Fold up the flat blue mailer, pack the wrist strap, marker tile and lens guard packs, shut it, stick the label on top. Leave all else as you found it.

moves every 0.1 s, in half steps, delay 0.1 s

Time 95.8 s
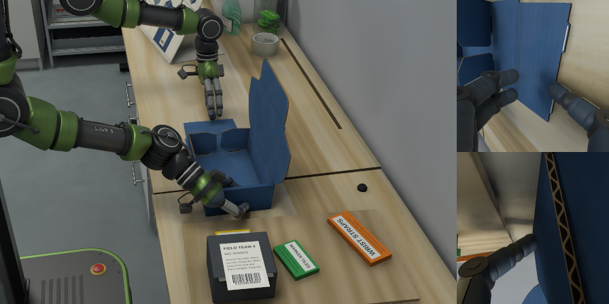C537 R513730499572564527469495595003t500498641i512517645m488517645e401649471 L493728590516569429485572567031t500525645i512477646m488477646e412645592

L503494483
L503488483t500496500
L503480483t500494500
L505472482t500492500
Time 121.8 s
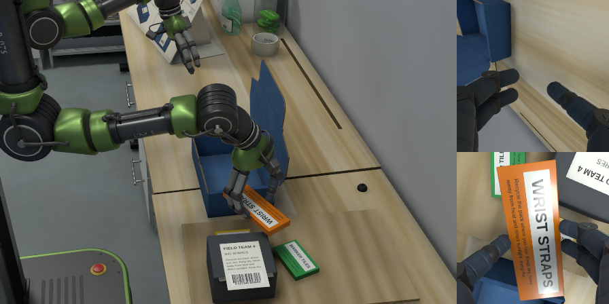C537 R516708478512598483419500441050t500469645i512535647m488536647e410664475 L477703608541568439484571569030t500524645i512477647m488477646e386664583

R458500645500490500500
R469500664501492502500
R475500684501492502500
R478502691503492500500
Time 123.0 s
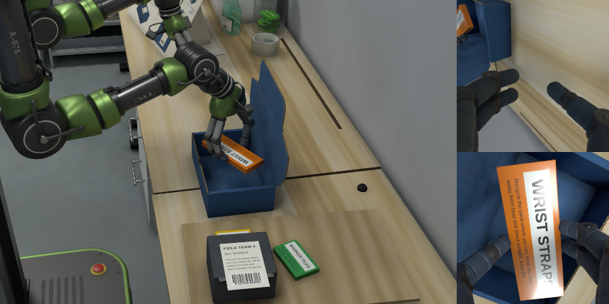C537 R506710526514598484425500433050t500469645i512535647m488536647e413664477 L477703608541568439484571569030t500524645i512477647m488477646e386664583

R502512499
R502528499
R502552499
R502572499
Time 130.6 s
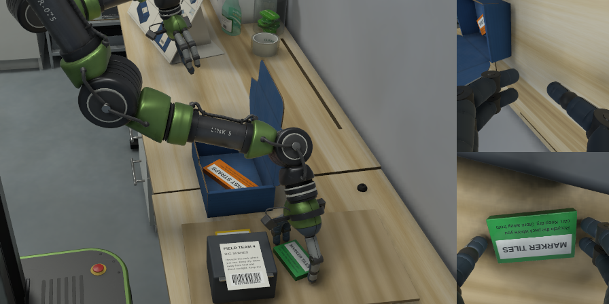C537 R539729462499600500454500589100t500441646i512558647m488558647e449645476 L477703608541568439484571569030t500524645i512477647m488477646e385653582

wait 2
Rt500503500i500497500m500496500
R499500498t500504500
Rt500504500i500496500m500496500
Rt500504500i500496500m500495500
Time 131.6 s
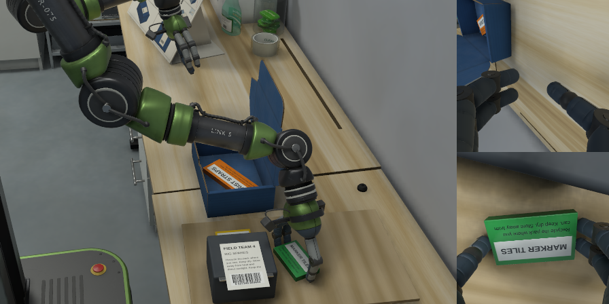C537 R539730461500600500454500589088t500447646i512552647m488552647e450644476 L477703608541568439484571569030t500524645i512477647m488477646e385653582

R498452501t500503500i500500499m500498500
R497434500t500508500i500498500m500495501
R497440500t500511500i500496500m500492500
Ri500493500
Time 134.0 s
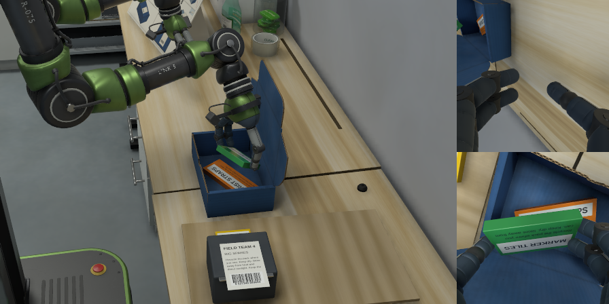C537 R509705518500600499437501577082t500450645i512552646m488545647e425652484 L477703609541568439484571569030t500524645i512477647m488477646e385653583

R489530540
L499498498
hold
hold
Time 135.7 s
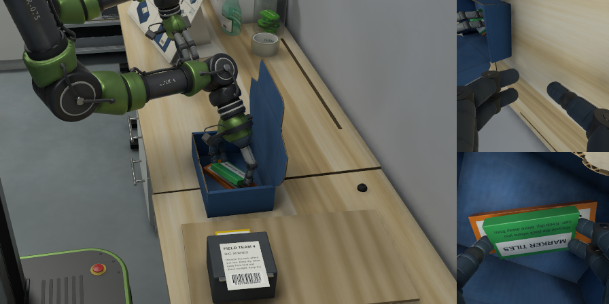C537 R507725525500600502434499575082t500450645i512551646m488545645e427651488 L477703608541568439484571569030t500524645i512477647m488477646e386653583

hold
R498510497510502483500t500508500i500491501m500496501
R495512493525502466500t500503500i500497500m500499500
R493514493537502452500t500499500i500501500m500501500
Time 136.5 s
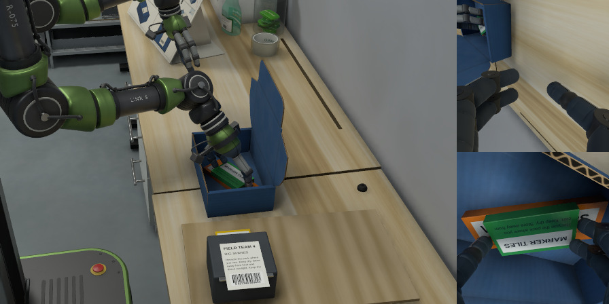C537 R507726525525594523434499575087t500446645i512555646m488547645e414653478 L477703608541568439484571569030t500524645i512477647m488477646e386653583

R501484502485500513500i500504500m500518501
R503468505472500527500m500515500
R503450505468500535500m500502500
R501420504474496528500m500497500
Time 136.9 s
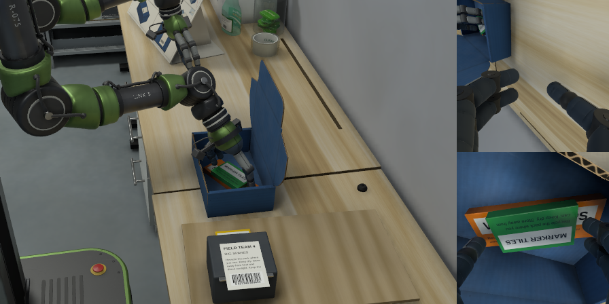C537 R507724525519597516434500575105t500440645i512559646m488564646e415653478 L478703609541568439484571569030t500524645i512477647m488477646e386653583

R497394500482488520500m500496501
R492394489486468512500
R484414477487444509500
R476446466484420512500m500499500
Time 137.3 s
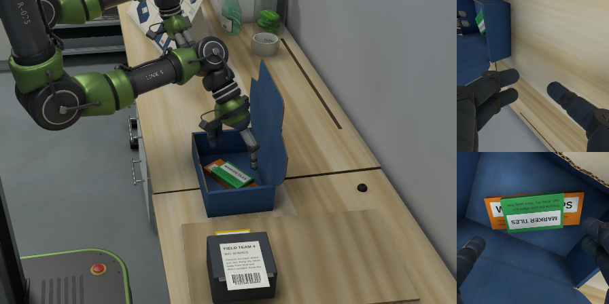C537 R507710525507599507428500569103t500439645i512559646m488560647e420652482 L478703609541568439484571569030t500524645i512477647m488477646e385653583

R472472461481404511500
R469488456479396508500
R469494456476394504500
R472498461480406502500
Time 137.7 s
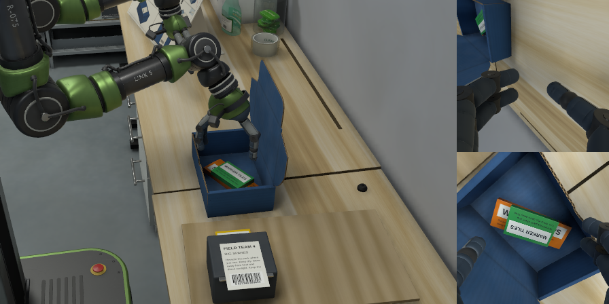C537 R502706519500600499404500527103t500439645i512559646m488559647e414653478 L477703609541568439484571569030t500524645i512477647m488477646e385653583

R478498469483424500500
R485498479490450500500
R492498489494472499500
hold
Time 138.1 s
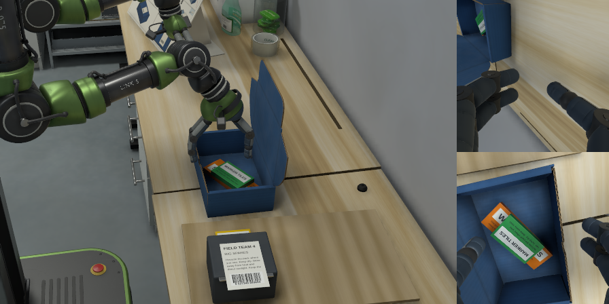C537 R499705514501600490401500489103t500439645i512559646m488559647e407653473 L477703609541568439484571569030t500524645i512477647m488477646e386653583

hold
R499500498
hold
hold
B500492500
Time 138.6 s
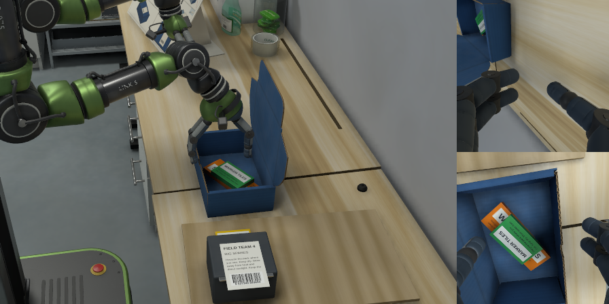C537 R499705514502599490401500485103t500439645i512559646m488559647e406653473 L477703609541568439484571569030t500524645i512477647m488477646e386653583

B500478500
B500461500
L501496487503500500500 B500449499
B500441499
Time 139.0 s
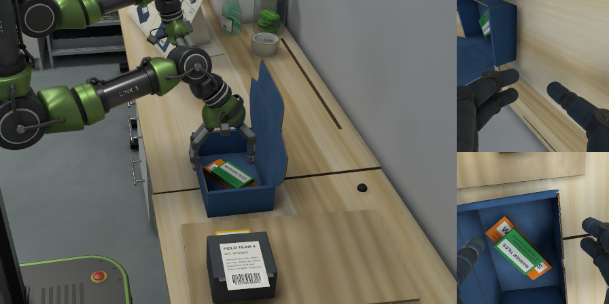C537 R501705505502599489401500485103t500439645i512559646m488559647e408653465 L480703600541568439484572568030t500524645i512477647m488477646e387653575

B500440499
B500444500
B499454500
B499468500
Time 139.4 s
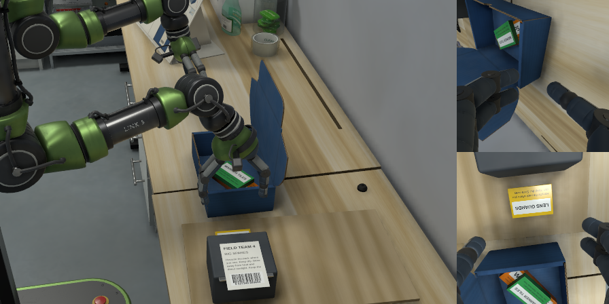C537 R507706479502600490401500486103t500439645i512559646m488559647e413653441 L486703573540569440484570569030t500524645i512477647m488477646e393653551

B500484500
hold
hold
hold
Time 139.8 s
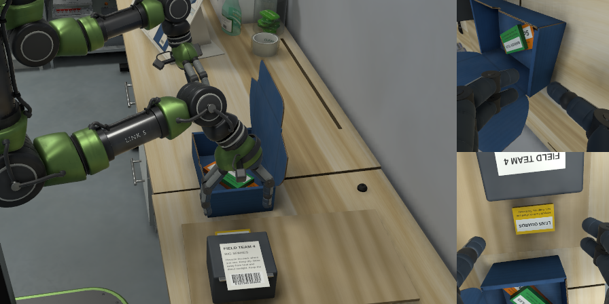C537 R508705473502599490401500486103t500439645i512559646m488559647e415653433 L487703568541568439484571569030t500524645i512477647m488477646e395653542

hold
hold
R500516493 B500500500
R499534496
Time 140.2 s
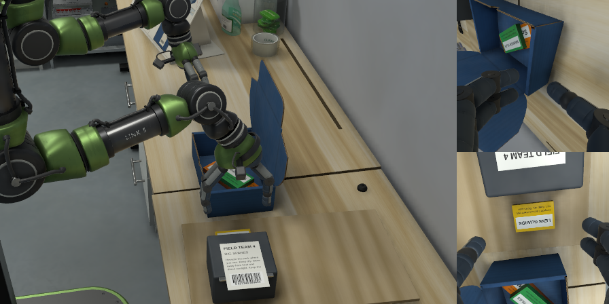C537 R508705474502599490401500486103t500439645i512559646m488559647e415653433 L486703569541568439484571569030t500524645i512477647m488477646e394653543

R499560498500498500500
R499578498
R500580497
R499570496
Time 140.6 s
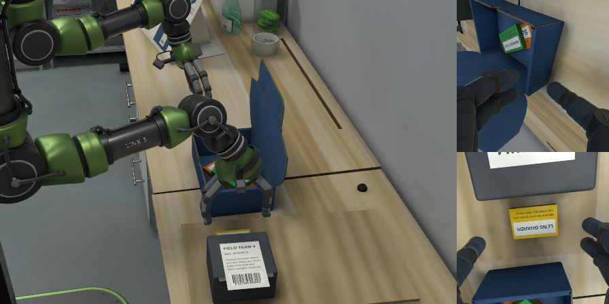C537 R508714474502599490401500485103t500439645i512559646m488559647e415653433 L486703569541568439484571569030t500524645i512477647m488477646e394653543

R499546496
hold
hold
hold
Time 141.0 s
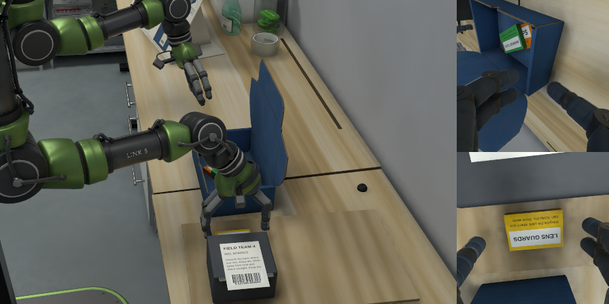C537 R508722473502599490401500485103t500439645i512559646m488559647e416653434 L487703569541568439484571569030t500524645i512477647m488477646e394653543

hold
R498520504t500505500i500495500m500496500
R499540506500502500500i500494500m500495500
R499548506t500506500i500494500m500495500
R498542504t500506500i500494500m500495500
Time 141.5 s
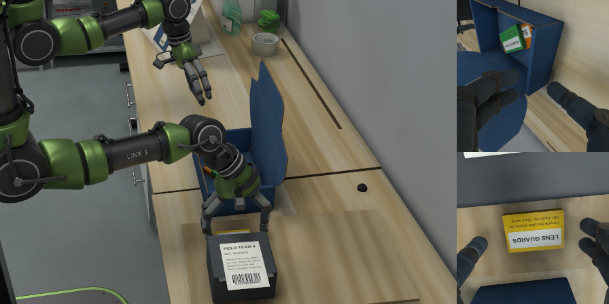C537 R508724474502599490401500485096t500443645i512556646m488556647e416653434 L486703569541568439484571569030t500524645i512477647m488477646e394653543

R498528501t500506500i500494500m500495500
Rt500506500i500494500m500495500
Rt500506500i500494500m500495500
Rt500506500i500494500m500495500
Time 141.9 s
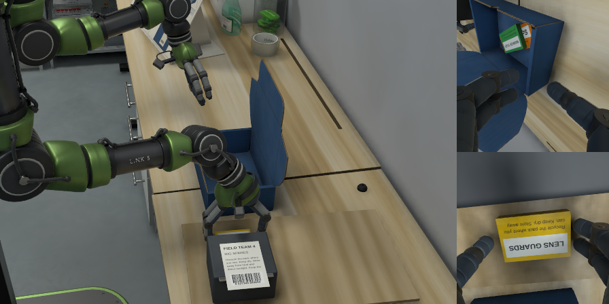C537 R508729474501599490401500486083t500450645i512549646m488551647e418653435 L487703569541568439484571569030t500524645i512477647m488477646e394653543

Rt500506500i500494500m500495500
Rt500505500i500495500m500495500
Rt500501500i500499500m500495500
R497498500m500495500
R497490500t500502500m500499500
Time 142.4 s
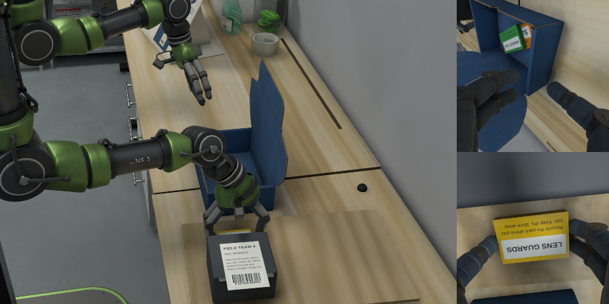C537 R508730474501599490401500486073t500455645i512544646m488545646e418653435 L486703569541568439484571569030t500524645i512477647m488477646e394653543

R497478500t500506500i500496500m500498500
R499452498t500510500i500493500m500495500
R499434498t500510499i500492500m500493500
R499440498t500510499i500491500m500492500
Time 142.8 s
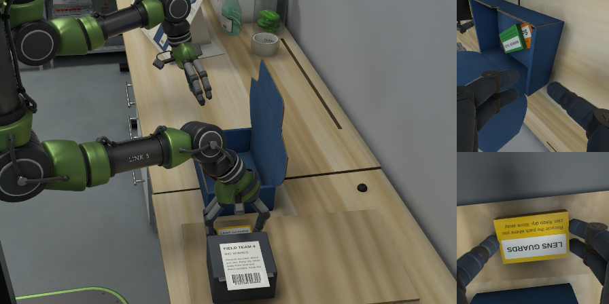C537 R508726474502599490401500486071t500457645i512544646m488545646e417653434 L487703569541568439484571569030t500524645i512477647m488477646e394653543

hold
hold
hold
hold
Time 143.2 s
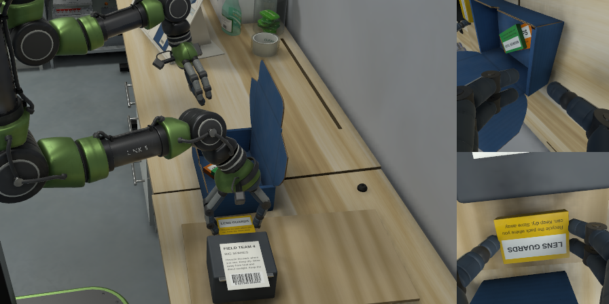C537 R508720474501599490401500486070t500457645i512544647m488544647e416653434 L486703569541568439484571569030t500524645i512477647m488477646e394653543

hold
R500470500500502500500
R498442504500506500500
R498418521500516500500
R496412549500528500500
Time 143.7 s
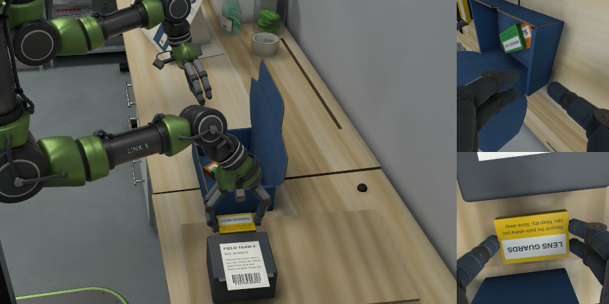C537 R508717474501599490401500486070t500457645i512544647m488544647e416653434 L487703569541568439484571569030t500524645i512477647m488477646e394653543

R495428597500544500500
R490452639500558500500
R491474671500568500500
R488488685500574500500
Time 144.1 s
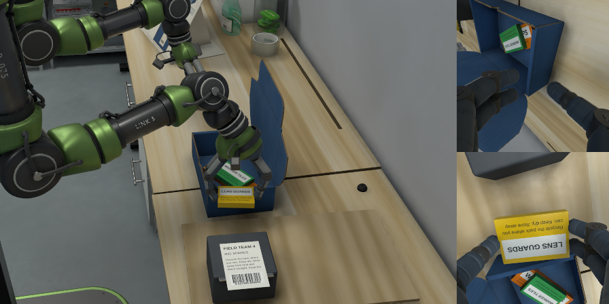C537 R508706485499599490400500505070t500457645i512544647m488544647e423653438 L486703569541568439484571569030t500524645i512477647m488477646e394653543

R488498692500576500500
R486506686500574500500
R488520643500560500500
R492530589500544500500
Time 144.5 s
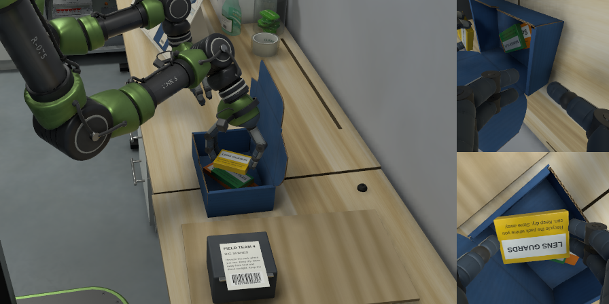C537 R506705514495599491409500542070t500457645i512544647m488544647e438648459 L487703569541568439484571569030t500524645i512477647m488477646e394653543

R496528539502526499500
R496516512502514499500
R498506501
hold
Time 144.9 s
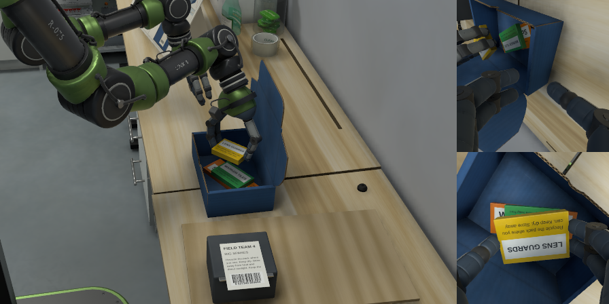C537 R505709525494599491419500559070t500457645i512544647m488544647e444643471 L486703569541568439484571569030t500524645i512477647m488477646e394653543

hold
hold
R499522498
R498544497
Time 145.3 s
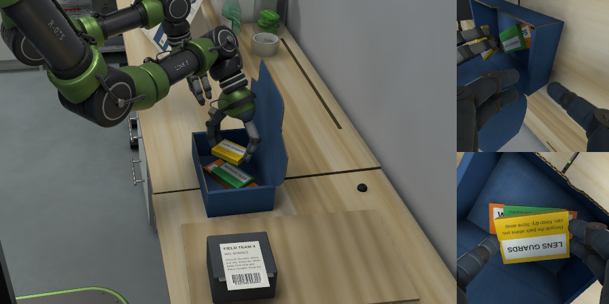C537 R505710525494599492420500560070t500457645i512544647m488544647e445642471 L486703569541568439484571569030t500524645i512477647m488477646e394653543

R498564497
R498568497
R499558498
R499544498
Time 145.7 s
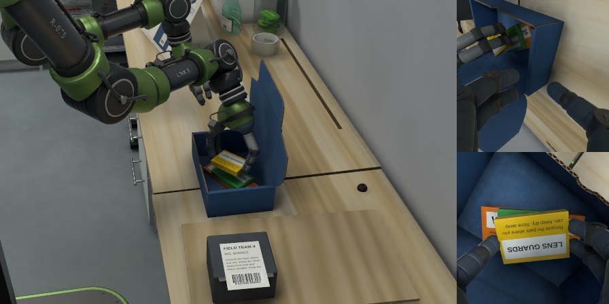C537 R505719525494599492420500560070t500457645i512544647m488544647e445642472 L486703569541568439484571569030t500524645i512477647m488477646e394653543

R498526497
R498514497
hold
R499500498
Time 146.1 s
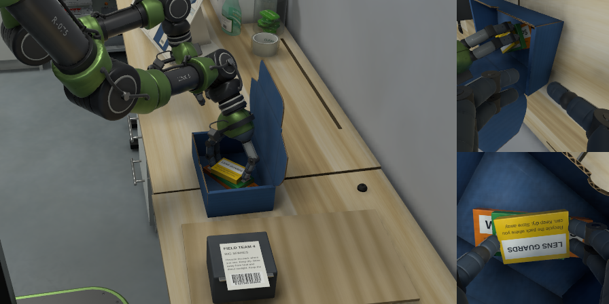C537 R505723525494599492420500560070t500457645i512544647m488544647e446641473 L486703569541568439484571569030t500524645i512477647m488477646e394653543

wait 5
R499498496
hold
hold
hold
hold
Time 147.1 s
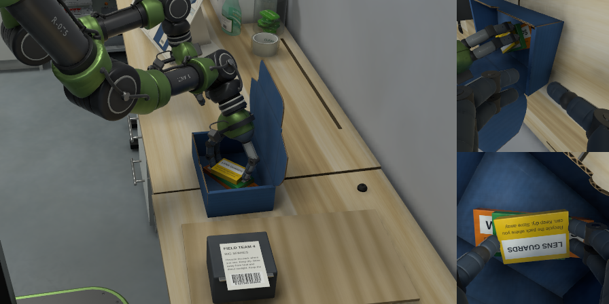C537 R505723525494599492420500560070t500457645i512544647m488544647e447641473 L486703569541568439484571569030t500524645i512477647m488477646e394653543

R499496498t500504500i500496500m500496500
Rt500499500i500500501m500500501
Rt500499500i500502500m500502500
R499496498t500498500i500503500m500503500
R499492498t500497500i500504500m500504500
R499486498t500493500i500505500m500505500
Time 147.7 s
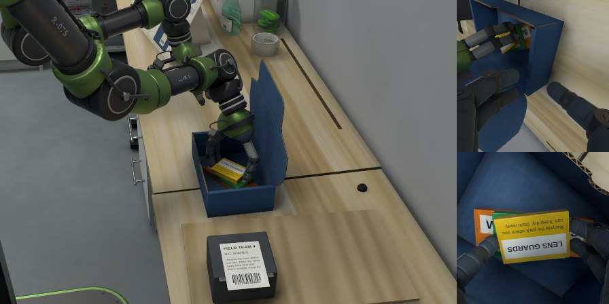C537 R505723525494599492420500560074t500455645i512546647m488547647e446641473 L486703569541568439484571569030t500524645i512477647m488477646e394653543

R498482497t500494500i500503500m500502500
R498472497500496500500 L499498496
R497432495502474496500t500499500 L508502480497500500500
R496386491503450490500 L518504463496502498500
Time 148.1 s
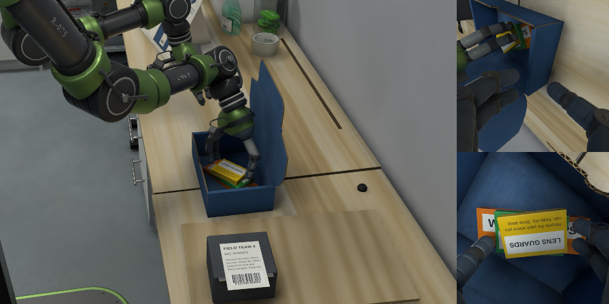C537 R505721525494599492420500559084t500449645i512550647m488550647e446641473 L486703569541568439484571569030t500524645i512477647m488477646e394653543

R494346487504428485500 L533510433492502499500
R493324483506416484500 L546512409490504497500
R493314480507410483500 L547512403489504498500
R496312481508410484500 L542512414490504497500
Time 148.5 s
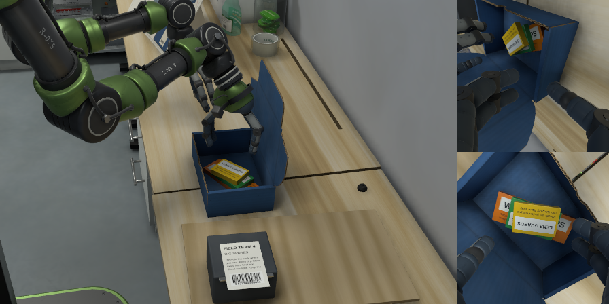C537 R505702524502600493406504533084t500449645i512550647m488550647e438647463 L491704561540566437485573567030t500524645i512477647m488477646e395653543

R508324484507428485500 L527508442
R521340492505450489500 L516504467
R536360499503470493500 L505500487497500500500
R548380505502480496500
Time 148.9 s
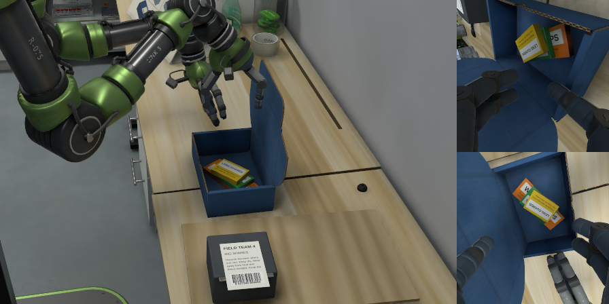C537 R506675522510599500401510494084t500449645i512550647m488550647e434650456 L496706550540563433487576564030t500524645i512477647m488477646e396653544

R569412510502486499500
R585444513502488499500
R588472514502490499500
R580490512500490497500
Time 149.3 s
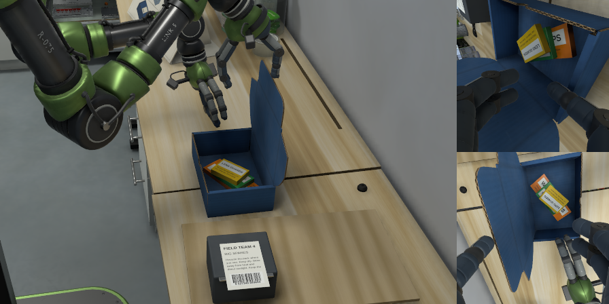C537 R515660524512599502402512484084t500449645i512550647m488550647e442647462 L496706550540562433487576563030t500524645i512477647m488477646e396653544

R556498510
hold
R513500501502498499500
hold
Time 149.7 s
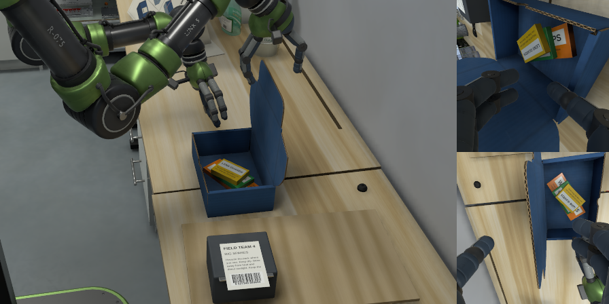C537 R526659526512599502403512480084t500449645i512550647m488550647e448644465 L496706550540562433487576563030t500524645i512477647m488477646e396653544

hold
hold
hold
hold
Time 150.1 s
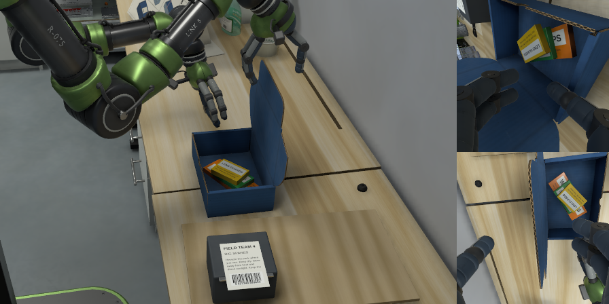C537 R526659526512599503403513480084t500449645i512550647m488550647e448644465 L496706550540562433487576563030t500524645i512477647m488477646e396653544

hold
L499498496
hold
hold
L499498498
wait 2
R497508500t500508500i500494500m500493500 L498510501
R497516500t500512500i500489500m500489500 L498520504
